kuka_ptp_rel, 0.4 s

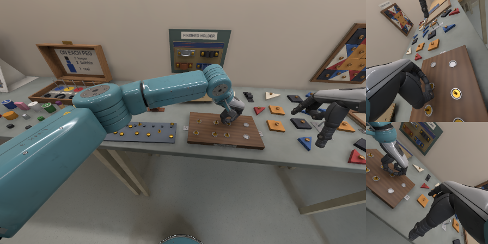R joints 122 79 -85 133 78 -82 54, 468 -311 132, 0 0 -100, 100 0 0, 72, tips 15 -12 123, 16 105 124, 6 44 75. L joints 100 -1 -83 72 71 -59 19, 569 -145 25, 0 0 -100, -56 83 0, 0, tips 18 -37 106, 19 -53 108, 6 -45 67. Torso joints 177. Base. Head 5 46. Camera 207 8 380, 70 7 -72, 9 -100 0

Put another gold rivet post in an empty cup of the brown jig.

R: GRIP(71.8)
L: GRIP(4.7)
L: SET_thumb({thumb_x -0.1, thumb_y 3.1, thumb_z 0.0})
L: SET_index({index_x -1.0, index_y -7.2, index_z 0.0})
L: SET_middle({middle_x 0.0, middle_y 1.0, middle_z 3.1})
